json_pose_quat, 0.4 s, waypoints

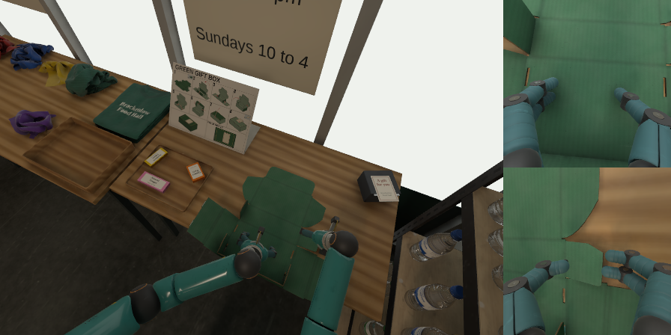R 670 -166 32, 30 22 -93, 9 -97 -21, 44, tips 0 -32 129, 12 31 131, -12 27 129. L 566 9 21, 51 6 -86, 5 -100 -4, 85, tips 0 49 145, 12 -50 147, -12 -56 145. Base. Camera 312 -70 904, 51 23 -83, 44 -90 2
{"right": {"position": [0.670, -0.166, 0.032], "rotation": [0.110, -0.981, -0.028, -0.155], "gripper": 0.044, "thumb": [0.000, -0.032, 0.129], "index": [0.012, 0.031, 0.131], "middle": [-0.012, 0.027, 0.129]}, "left": {"position": [0.566, 0.009, 0.021], "rotation": [0.028, -0.964, -0.016, -0.265], "gripper": 0.085, "thumb": [0.000, 0.049, 0.145], "index": [0.012, -0.050, 0.147], "middle": [-0.012, -0.056, 0.145]}, "base": [0.000, 0.000, 0.000]}

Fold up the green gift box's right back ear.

{"right": {"position": [0.677, -0.173, 0.020], "rotation": [0.115, -0.983, -0.027, -0.142], "gripper": 0.046, "index": [0.012, 0.032, 0.131], "middle": [-0.012, 0.031, 0.130]}, "left": {"position": [0.566, 0.012, 0.003], "rotation": [0.033, -0.966, -0.017, -0.256], "gripper": 0.084, "thumb": [0.000, 0.051, 0.146], "middle": [-0.012, -0.050, 0.147]}}
